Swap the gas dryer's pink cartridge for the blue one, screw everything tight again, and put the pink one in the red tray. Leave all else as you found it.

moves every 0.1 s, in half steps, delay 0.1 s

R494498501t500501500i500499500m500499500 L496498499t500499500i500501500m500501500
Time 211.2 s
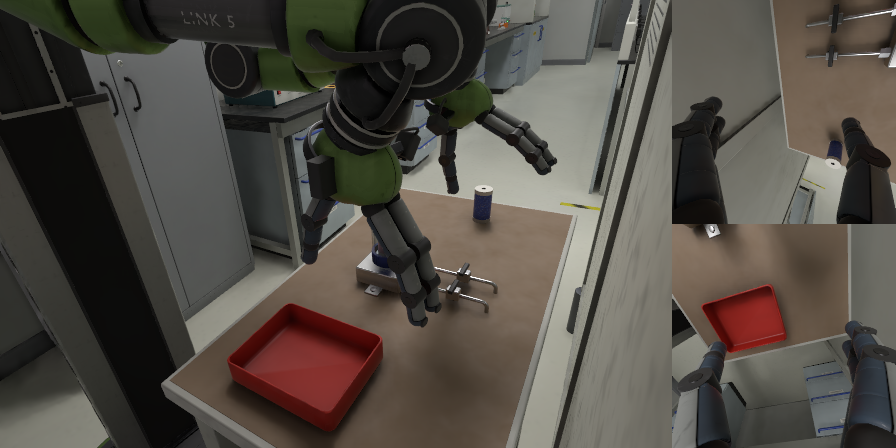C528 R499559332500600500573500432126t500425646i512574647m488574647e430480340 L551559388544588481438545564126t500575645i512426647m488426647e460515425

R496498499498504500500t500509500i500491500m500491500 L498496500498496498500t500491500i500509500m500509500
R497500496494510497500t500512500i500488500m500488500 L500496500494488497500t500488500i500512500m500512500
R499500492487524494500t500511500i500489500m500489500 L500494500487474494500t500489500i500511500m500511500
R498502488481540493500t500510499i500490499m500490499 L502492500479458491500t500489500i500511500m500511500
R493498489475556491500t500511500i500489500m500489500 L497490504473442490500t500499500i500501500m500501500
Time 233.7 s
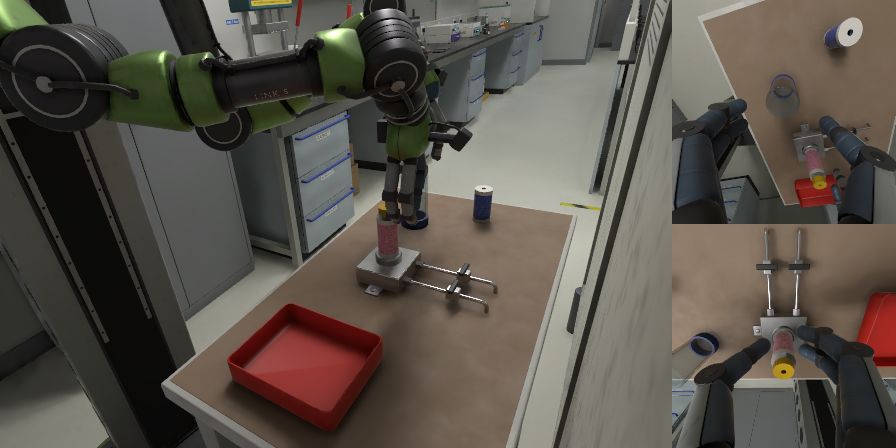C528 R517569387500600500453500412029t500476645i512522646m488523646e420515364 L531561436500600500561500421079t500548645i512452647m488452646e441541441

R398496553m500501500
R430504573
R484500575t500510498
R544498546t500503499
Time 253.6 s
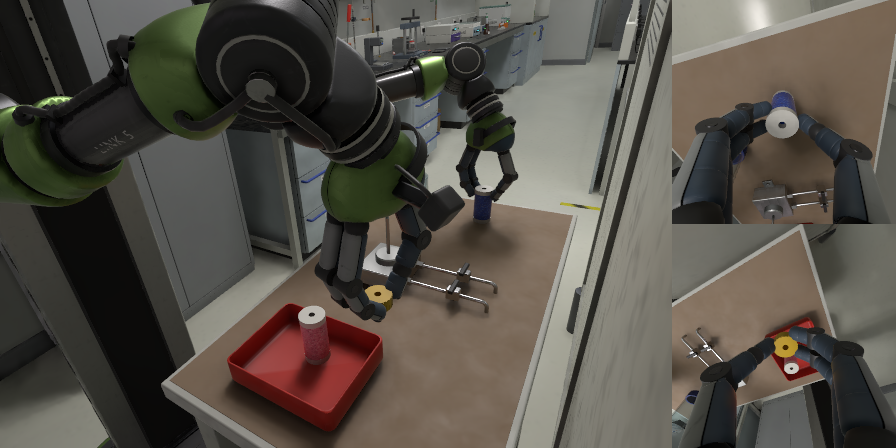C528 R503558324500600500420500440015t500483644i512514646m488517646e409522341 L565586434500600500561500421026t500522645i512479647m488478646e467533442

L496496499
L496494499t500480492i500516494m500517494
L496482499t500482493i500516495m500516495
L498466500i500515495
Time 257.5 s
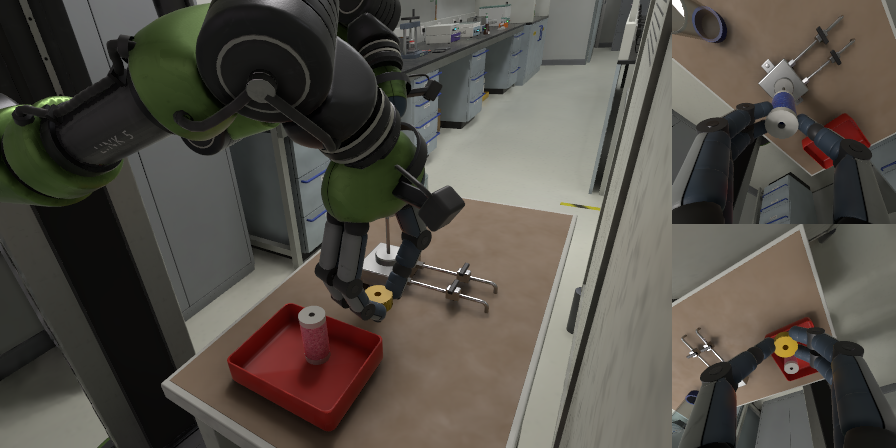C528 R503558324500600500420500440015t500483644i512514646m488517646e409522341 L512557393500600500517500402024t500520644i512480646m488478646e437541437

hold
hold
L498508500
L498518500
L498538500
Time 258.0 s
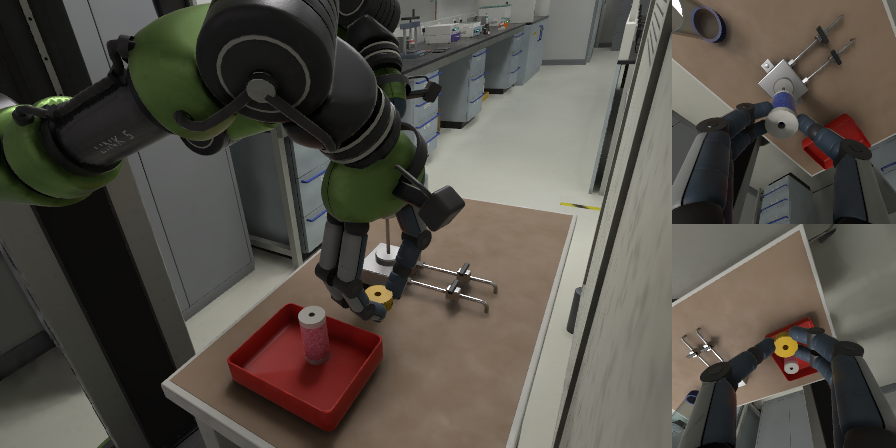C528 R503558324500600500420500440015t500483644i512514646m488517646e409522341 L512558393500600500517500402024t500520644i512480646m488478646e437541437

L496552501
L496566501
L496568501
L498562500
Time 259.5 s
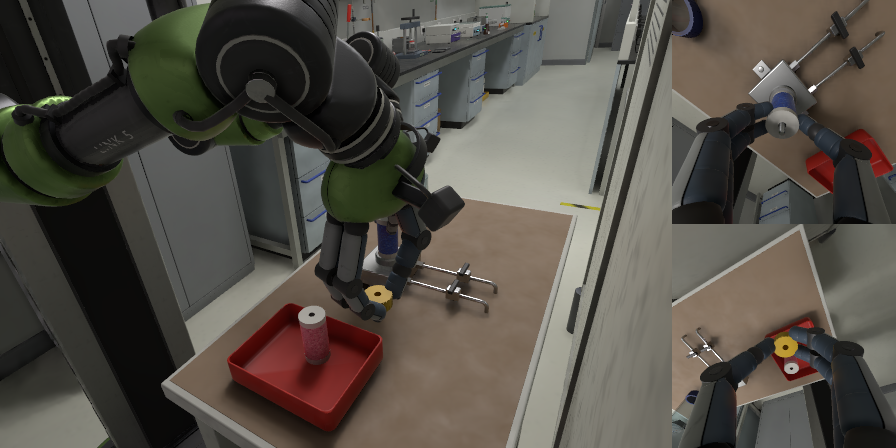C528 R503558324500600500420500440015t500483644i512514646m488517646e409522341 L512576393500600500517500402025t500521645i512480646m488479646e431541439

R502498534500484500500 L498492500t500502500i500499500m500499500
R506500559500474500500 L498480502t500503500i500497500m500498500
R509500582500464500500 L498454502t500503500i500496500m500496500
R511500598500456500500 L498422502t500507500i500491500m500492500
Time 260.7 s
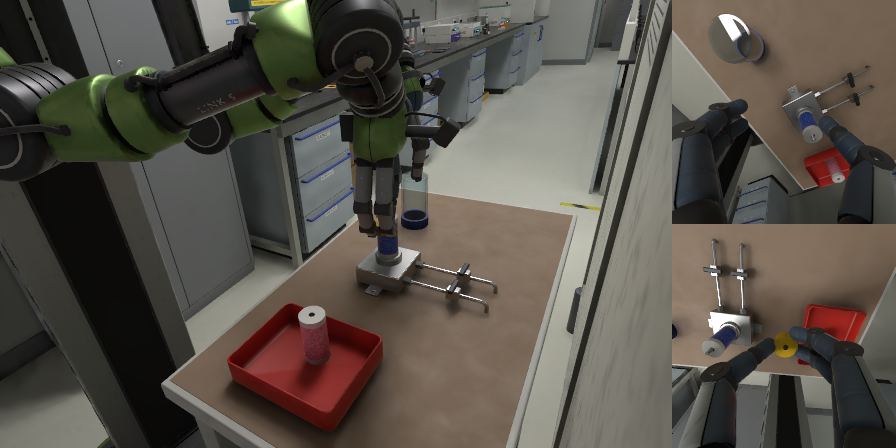C528 R509559365500600499471499404015t500483644i512514646m488517646e419516356 L523560417500600499543499410079t500549645i512453646m488452646e438541439

R511500612502450498500 L542504606502466498500
R511500612500450498500 L532502581502474498500
R509504602500456500500 L520500551502484500500
R509512586500462500500
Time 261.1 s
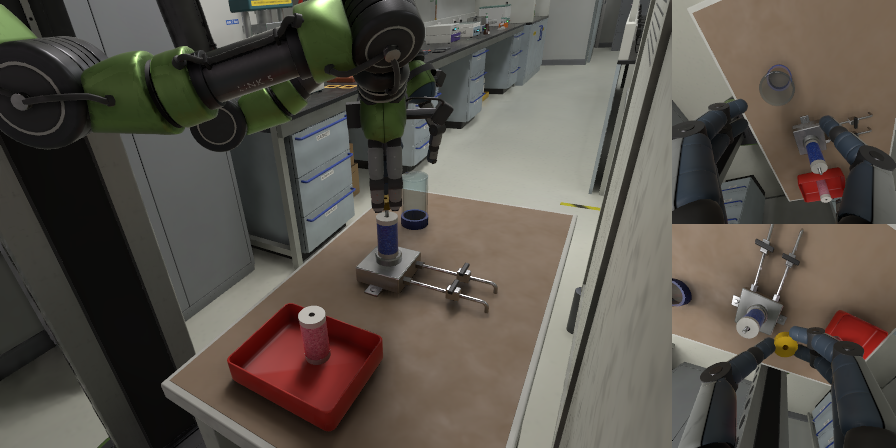C528 R511560383500600500499500400015t500483644i512514646m488517646e425509363 L530561434500600500559500419079t500549645i512453646m488452646e441541441

R504524559500474500500
R502532533 L498498502500498498500
R498530514
hold
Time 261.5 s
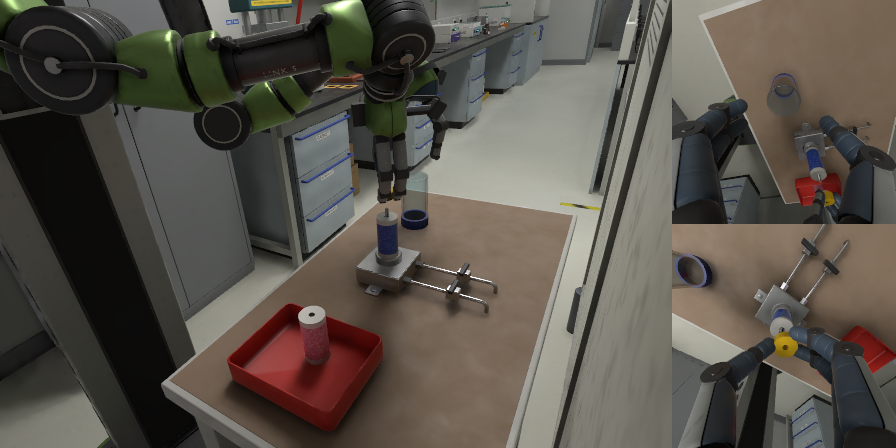C528 R512564393500600499513499401015t500483644i512514646m488517646e428505367 L531561436500600500561500421079t500549645i512453646m488452646e441541441

hold
hold
hold
hold
hold
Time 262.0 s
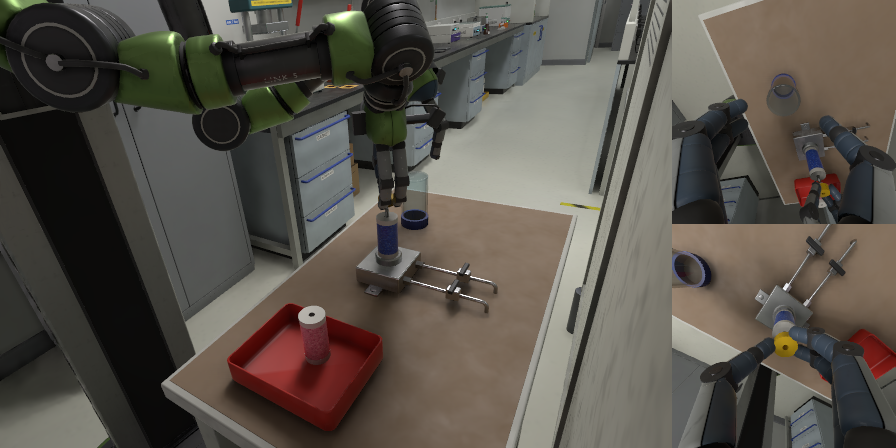C528 R512566393500600500513500401015t500483644i512514646m488517646e428505367 L530561436500600500561500421079t500549645i512453646m488452646e441541441

R496498499
R494498501
hold
hold
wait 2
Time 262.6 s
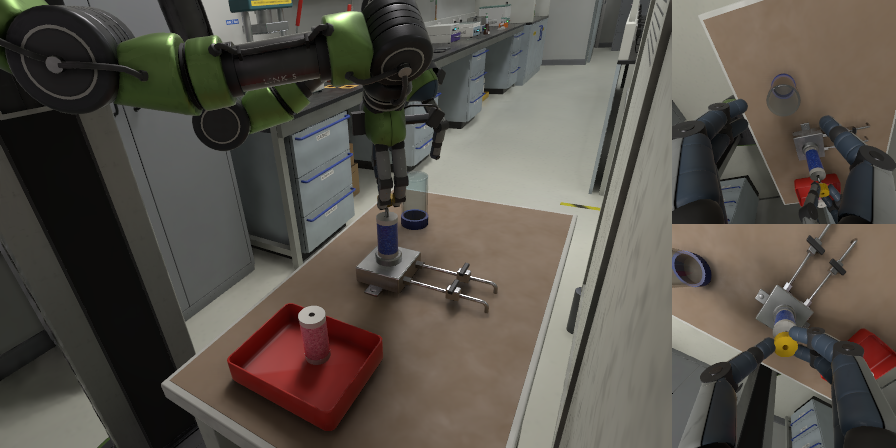C528 R512566393500600500513500401015t500483644i512514646m488517646e428506367 L530561436500600500561500421079t500549645i512453646m488452646e441541441

R498498500
R498500500
R498502498
R498506500
R498510500
R498510500500498500500
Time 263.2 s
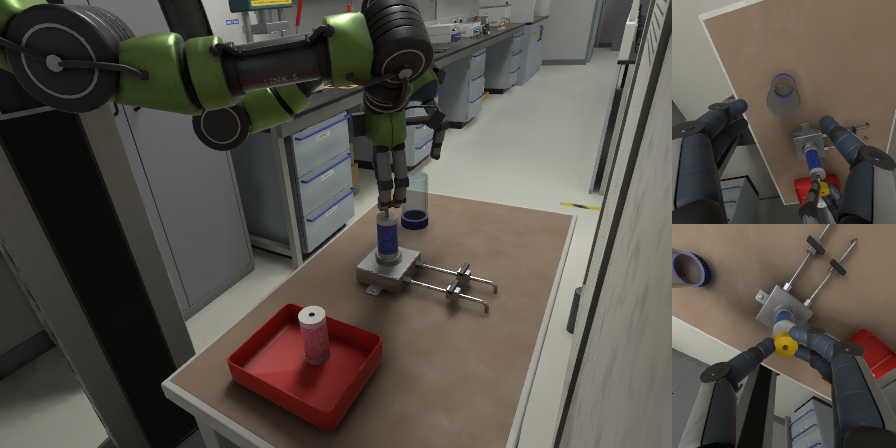C528 R512566393500600500513500401015t500483644i512514646m488517646e428505367 L530561436500600500561500421079t500549645i512453646m488452646e441541441

R496512499
R496512499
R496512499
R496512499
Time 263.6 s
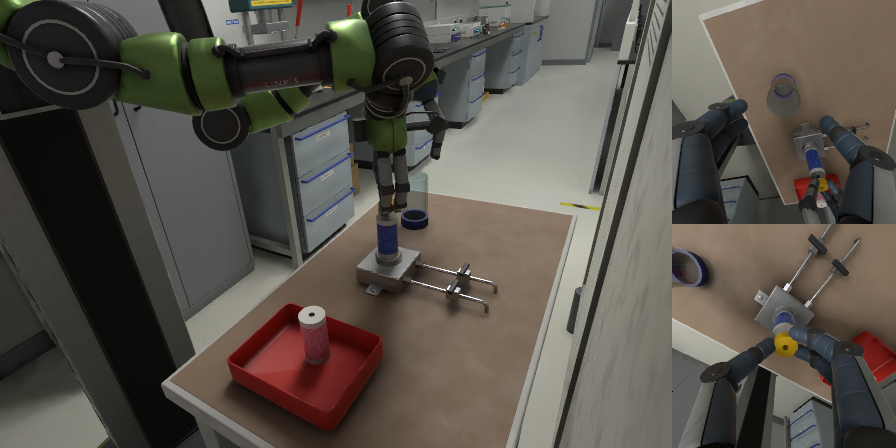C528 R512569393500600500514500401015t500483644i512514646m488517646e429504367 L530561436500600500561500421079t500549645i512453646m488452646e441541441

Rt500514495m500483492
R496504499
hold
hold
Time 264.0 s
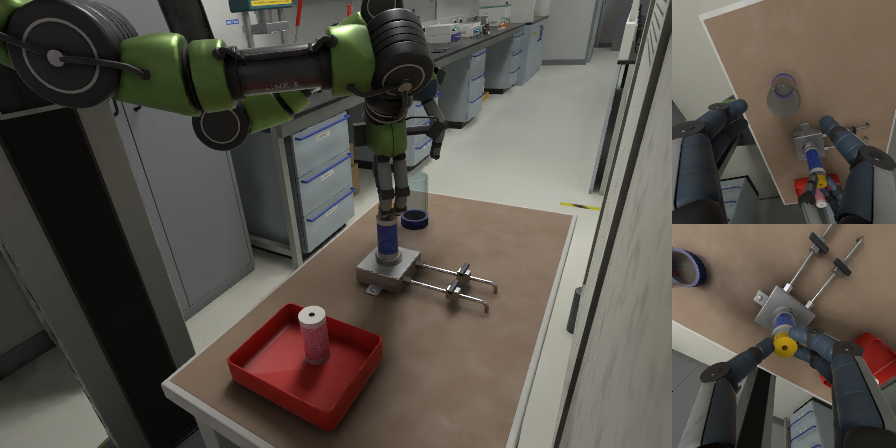C528 R512570393500600500514500401015t500483645i512513646m488516645e429504367 L530561436500600500561500421079t500549645i512453646m488452646e441541441

R496502499500508500500
R496502499500520500500
R496502499500546500500
R496502497500570500500
R496502499500590500500
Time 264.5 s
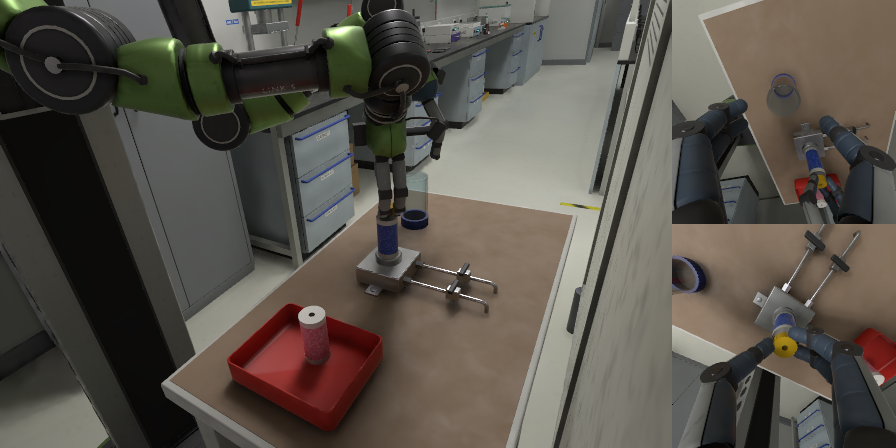C528 R512570393500600500500500400015t500483645i512513646m488516645e425509367 L530561436500600500561500421079t500549645i512453646m488452646e441541441

R498502500502592498500
R498502500502570498500
hold
hold
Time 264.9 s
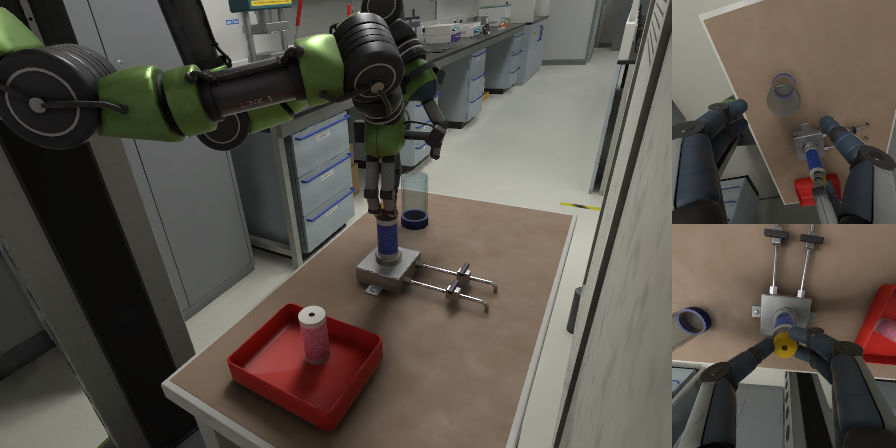C528 R512570393500600500457500410015t500483645i512513646m488516645e419516367 L530561436500600500561500421079t500549645i512453646m488452646e441541441

hold
hold
hold
Rt500508497i500495498m500492497 L498512500
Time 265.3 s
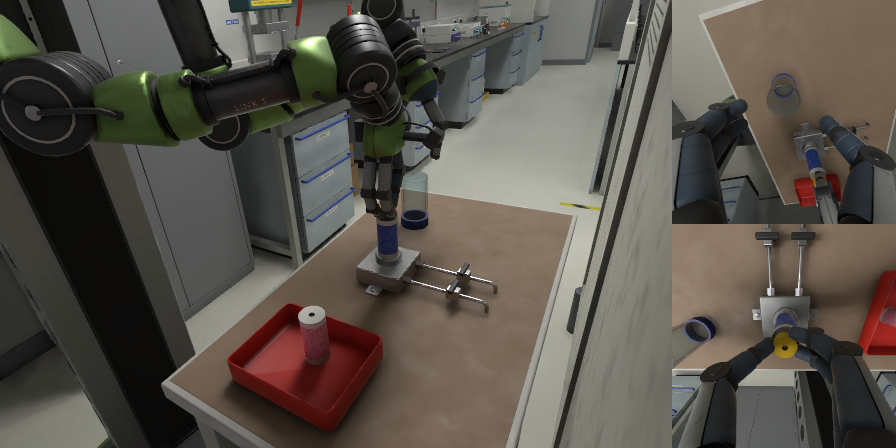C528 R513570393500600500453501412015t500483645i512513646m488516645e418516367 L530561436500600500561500421079t500549645i512453646m488452646e441541441

R498500502t500499500i500499500m500499500 L498528500
R501496510t500498500i500501500m500501500 L498554498
R499492522t500497500i500503500m500502500 L498572498500502500500
R474490543t500497500i500504500m500503500 L498586500
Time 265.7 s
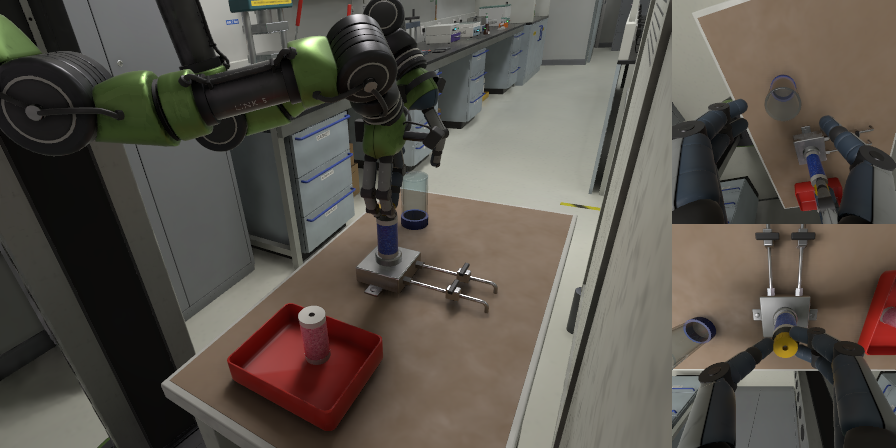C528 R513569394500600500453500412021t500481645i512517647m488520646e418516367 L531568435500600500561500421079t500549645i512453646m488452646e439541441

R445492551t500497500 L498588502
R427496521500500500500m500499499 L496576501
R432498477i500489497m500498499 L494558501
R483498441i500494498m500499500 L494532501
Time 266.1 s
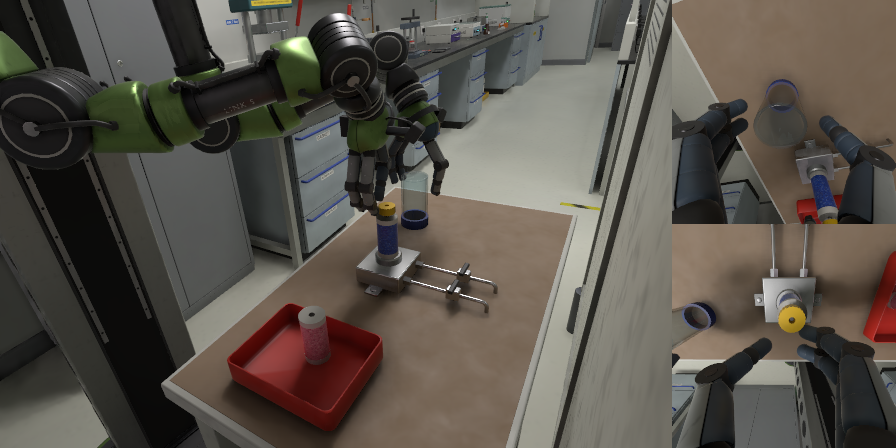C528 R505569398501600500453500412026t500478645i512520646m488521645e411522368 L531581436500600500561500420079t500549645i512453646m488452646e435541440

R537500430t500499501i500501500m500500501
R581500436i500504500m500501501
R596498448t500499500i500504501m500502501 L500502498
R597496481
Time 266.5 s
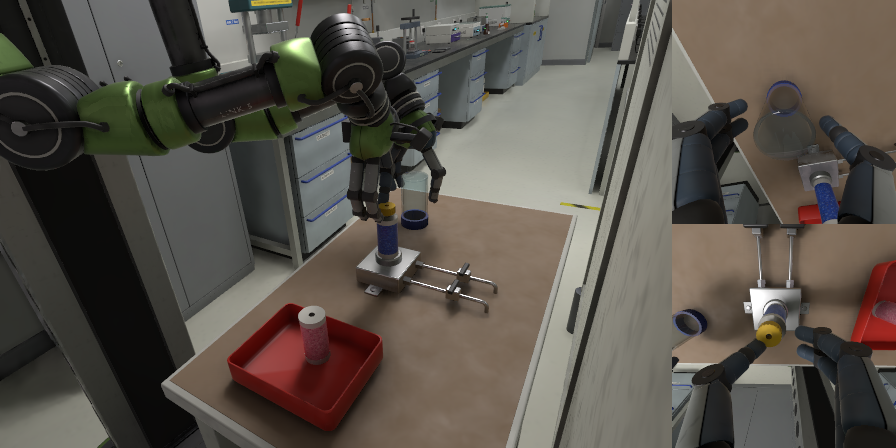C528 R513569389500600500454500411036t500469647i512521646m488522646e419516365 L530582436500600500561500420079t500549645i512453646m488452646e435541440

R567500529t500509498
R510496564t500502499
R452496570
R411496567t500499500
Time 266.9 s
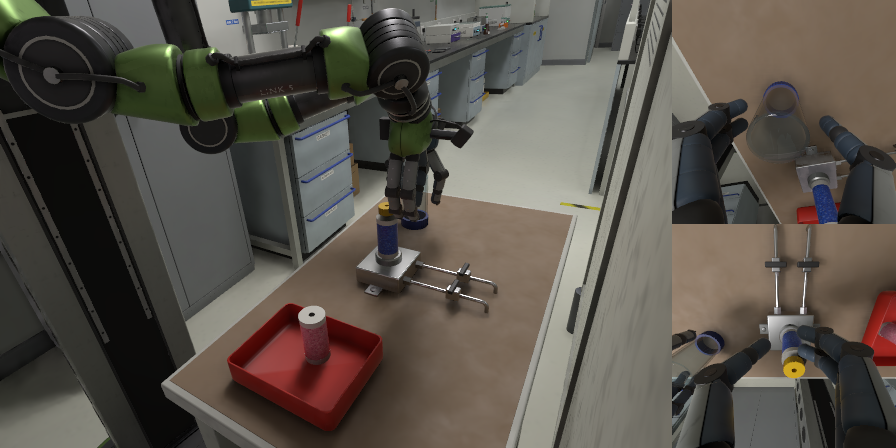C528 R520569393500600500453500412030t500476645i512523647m488524647e424510368 L531583435500600500560500420079t500549645i512453646m488452646e435541440

R394500555
R401500515m500489498
R425502472i500491498
R484500437m500498500
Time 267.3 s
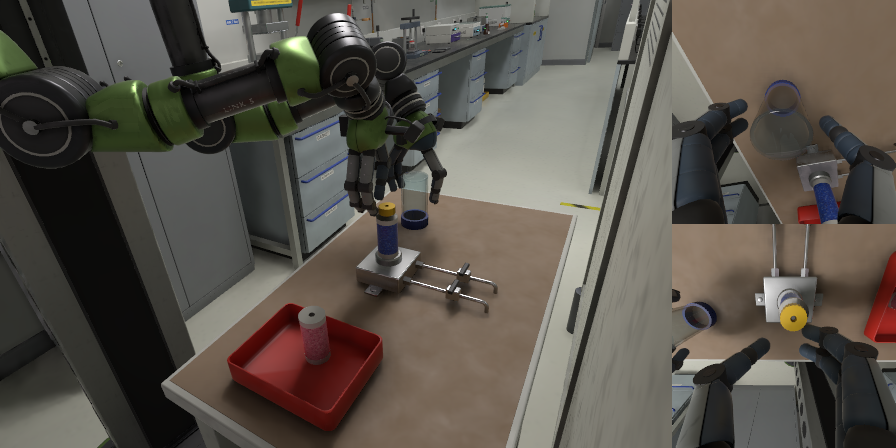C528 R504569398501600500453500412031t500476645i512524647m488523646e411522368 L530583436500600500560500420079t500549645i512453646m488452646e435541440

R539500431
R581498436i500499500m500501500
R596498448i500501500
R591498482t500506499i500501500
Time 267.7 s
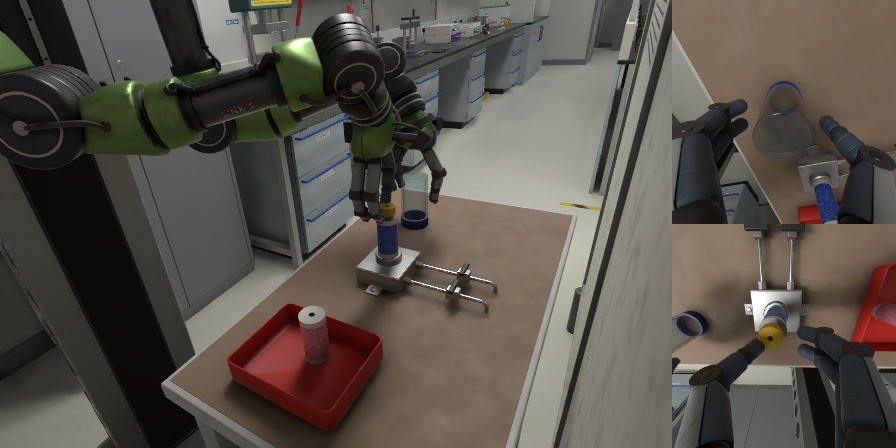C528 R513569388500600500454500411036t500469646i512522646m488523647e419516365 L530583436500600500561500420079t500549645i512453646m488452646e435541440

R563498530t500508499
R508496564t500503500
R452496570t500501500
R413498565t500499500
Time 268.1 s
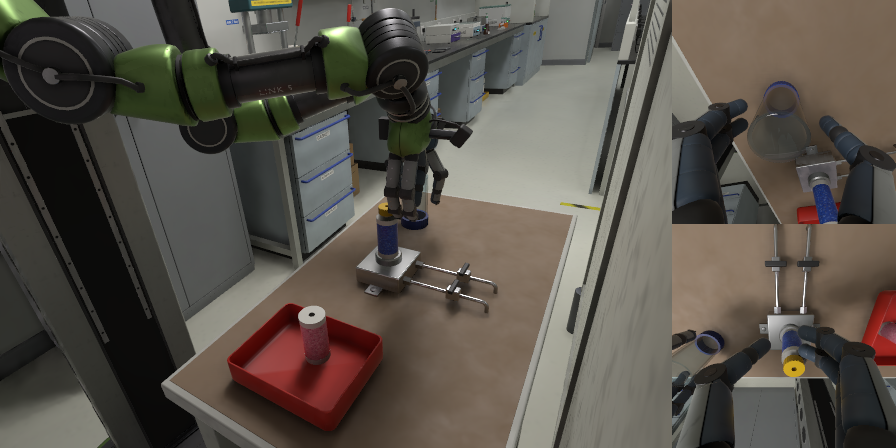C528 R519569393501600500453500412031t500477645i512523646m488525647e424510368 L531583435500600500560500420079t500549645i512453646m488452646e435541440

R394500555
R403500514m500489498
R425500472i500491499
R484500437i500494499m500498500
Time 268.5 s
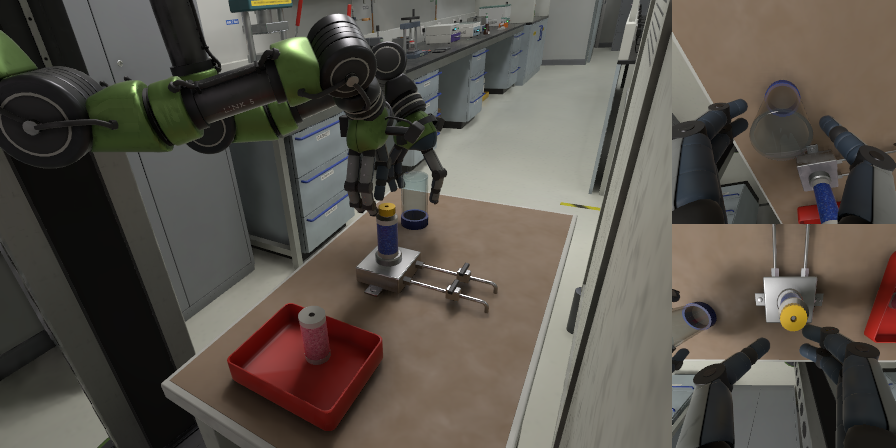C528 R504569398501600500453500412031t500476645i512525647m488523646e411522368 L530583436500600500560500420079t500549645i512453646m488452646e435541440

R539500431i500498500
R581500436
R596498448
R591498482t500506499
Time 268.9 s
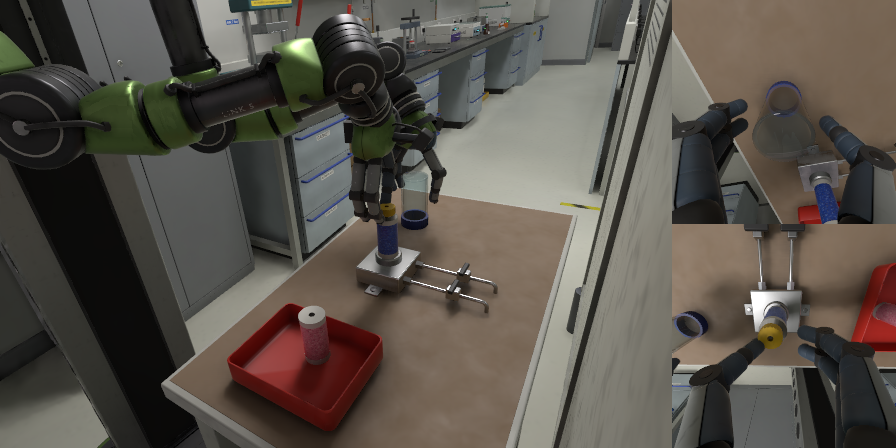C528 R513569388500600500453500411036t500469646i512523647m488523647e419516365 L530583436500600500561500420079t500549645i512453646m488452646e435541440

R563498530t500508499
R508496564t500503500
R452496570t500501500
R413498565
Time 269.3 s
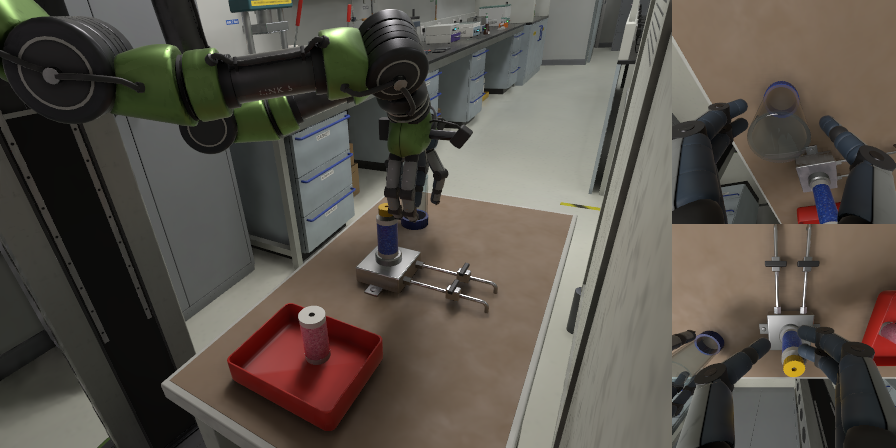C528 R519569393501600500453500412030t500477645i512523647m488525647e424510368 L531583435500600500560500420079t500549645i512453646m488452646e435541440

R394500555t500499500
R403500516m500489498
R423500472i500491498
R484498437m500499500
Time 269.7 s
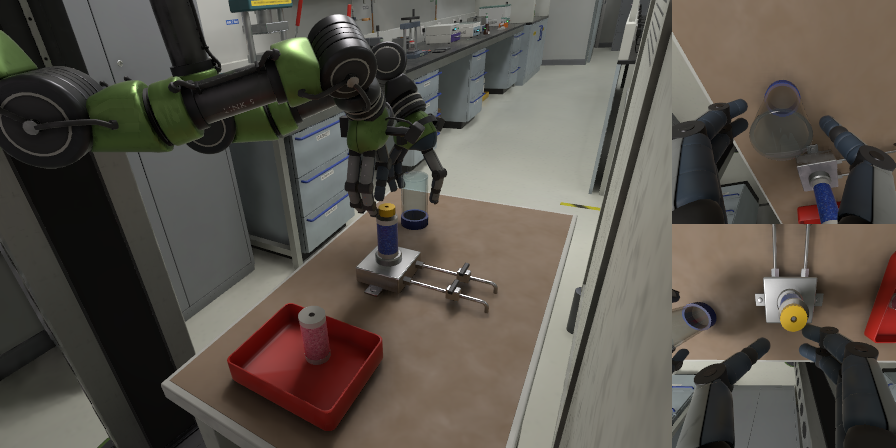C528 R504569398501600500453500412031t500476645i512525647m488523647e411522368 L530583436500600500560500420079t500549645i512453646m488452646e435541440

R540500429
R581500436i500499500
R594500448i500500501
R591498482t500506499i500501500
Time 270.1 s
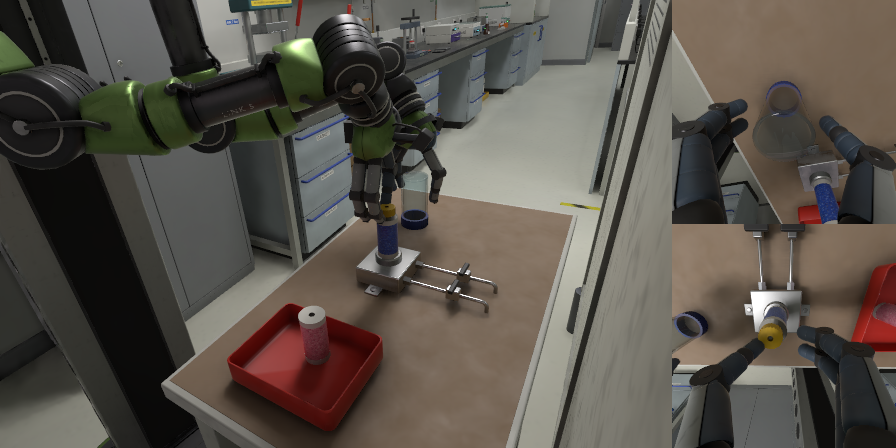C528 R513569388500600500454500411036t500469647i512522647m488523647e419516365 L530583436500600500561500420079t500549645i512453646m488452646e435541440

R562498532t500509499
R508496564t500503500
R452496570
R413498565t500499500
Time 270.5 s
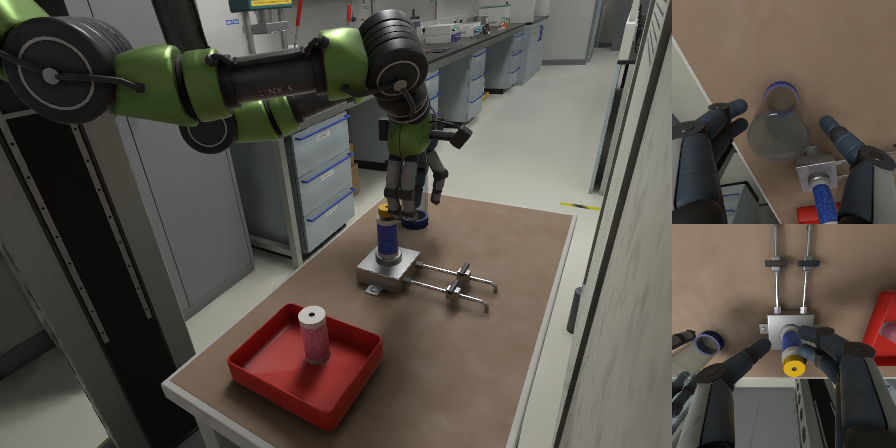C528 R519569393501600500453500412030t500477646i512523646m488525647e424510368 L531583435500600500560500420079t500549645i512453646m488452646e435541440

R394500555
R403500516m500489498
R425500472i500491499
R484498437i500494499m500498499
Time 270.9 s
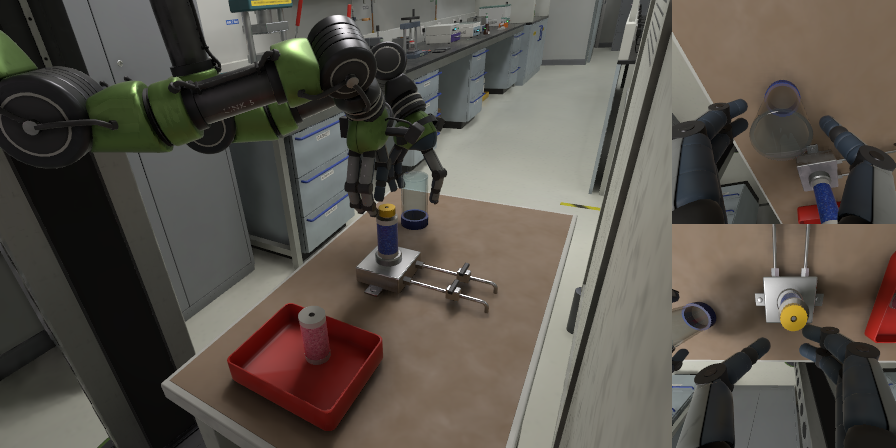C528 R504569398501600500453500412031t500476646i512525647m488523647e411522368 L530583436500600500560500420079t500549645i512453646m488452646e435541440

R540500429
R581500434i500499500m500501500
R594498448
R591498482t500506499
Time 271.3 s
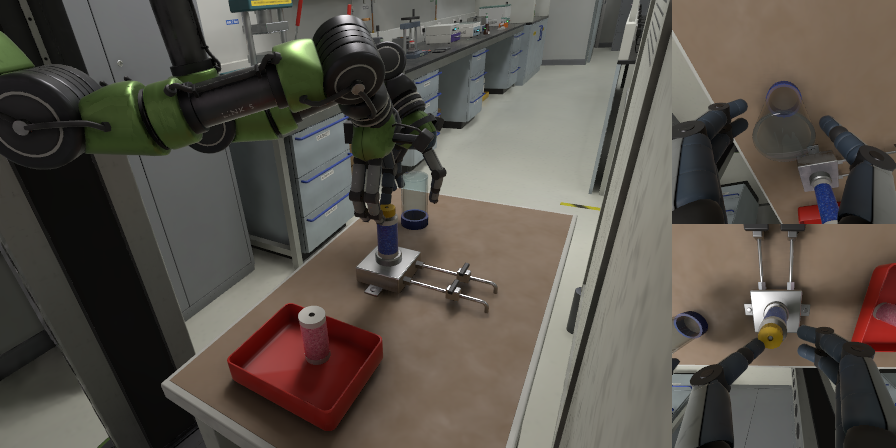C528 R513569388500600500454500411036t500469647i512523646m488523646e419516365 L530583436500600500561500420079t500549645i512453646m488452646e435541440

R562498532t500509498
R508496564t500502499
R452496570
R413498565
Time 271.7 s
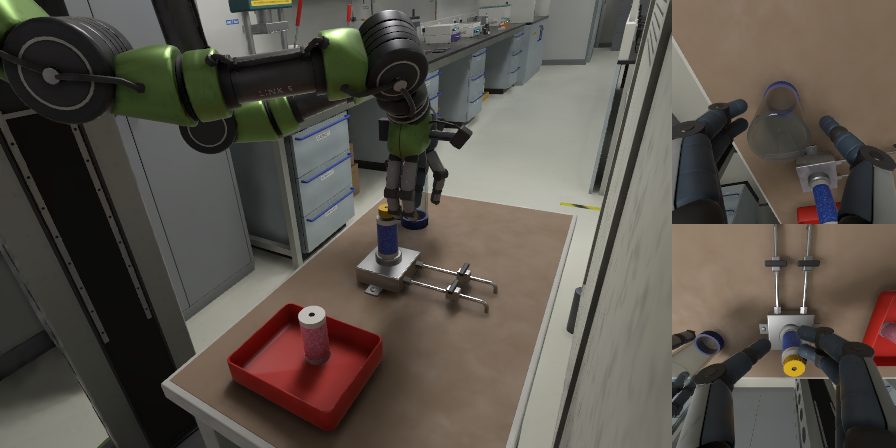C528 R519569393501600500453500412031t500476645i512523646m488525647e424510368 L531583435500600500560500420079t500549645i512453646m488452646e435541440

R394500555
R403500514m500489498
R423502472m500494499
R484500437i500494499m500498500
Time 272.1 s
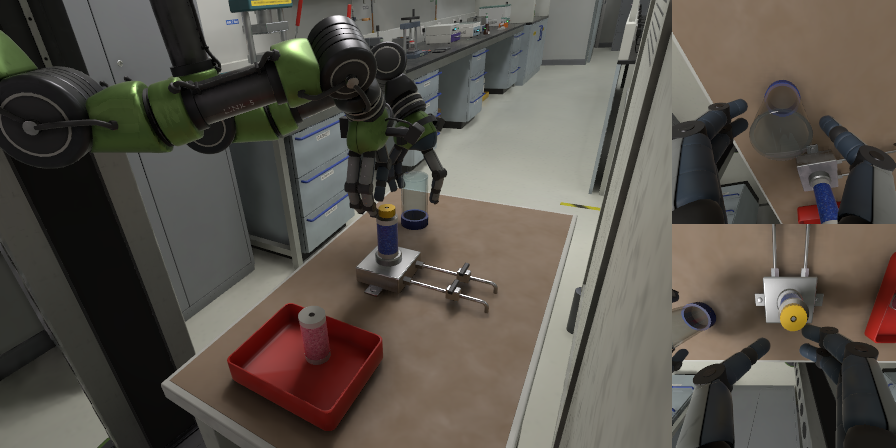C528 R504569398501600500453500412031t500476645i512524647m488523646e411522368 L530583436500600500560500420079t500549645i512453646m488452646e435541440

R539500431i500498499
R581498436
R592498444
R576498447i500501501
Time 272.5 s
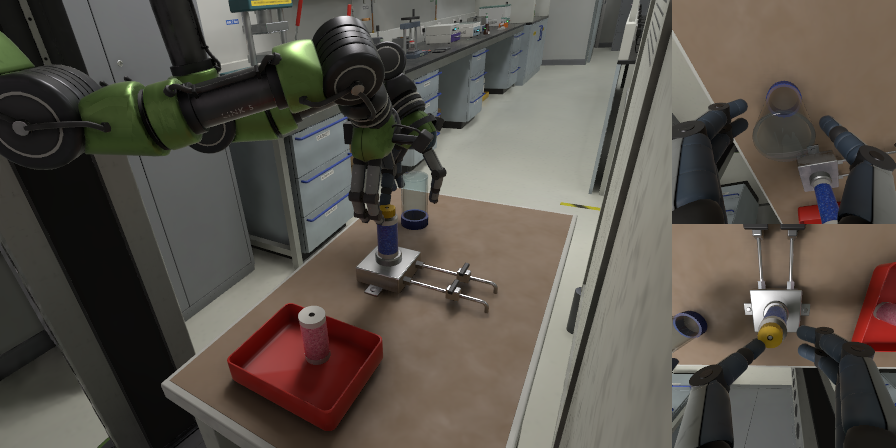C528 R513569388500600500454500411036t500469646i512522646m488523647e419516365 L530583436500600500561500420079t500549645i512453646m488452646e435541440

Rt500509499
Rt500503500
R498494500t500501500
Rt500499500
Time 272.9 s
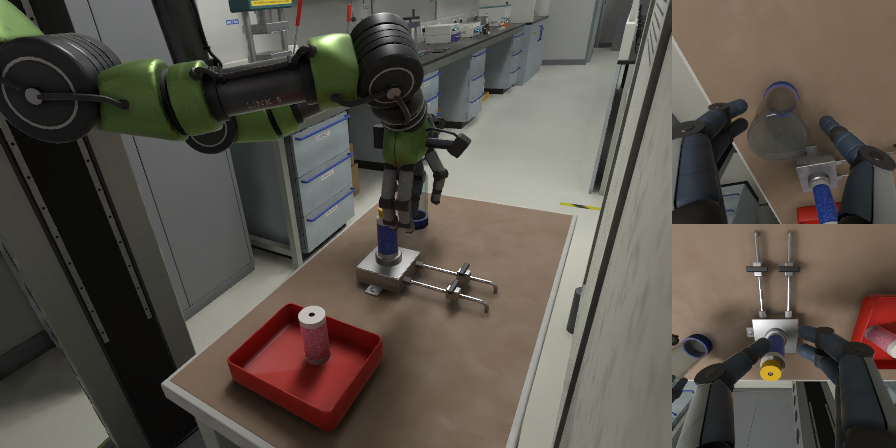C528 R518570384500600500453500412029t500477645i512523647m488523647e423512363 L531583435500600500560500420079t500549645i512453646m488452646e435541440

hold
hold
hold
R500500500 L500500498
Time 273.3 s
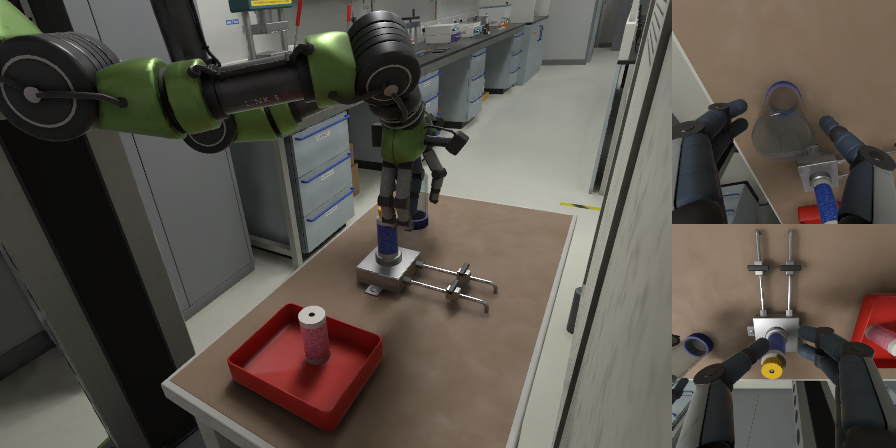C528 R518570384500600500453500412030t500476645i512523647m488523647e423511363 L531583436500600500561500420079t500549645i512453646m488452646e435541440

hold
hold
hold
hold
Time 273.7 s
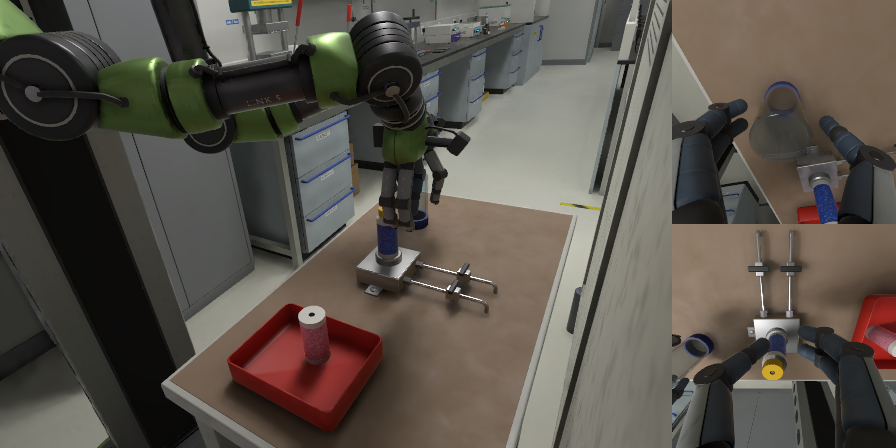C528 R519570385500600500453500412030t500476645i512523647m488523647e423511363 L531583435500600500560500420079t500549645i512453646m488452646e435541440

hold
R514500532
R522500561
R496498578
R457496567 L498498502
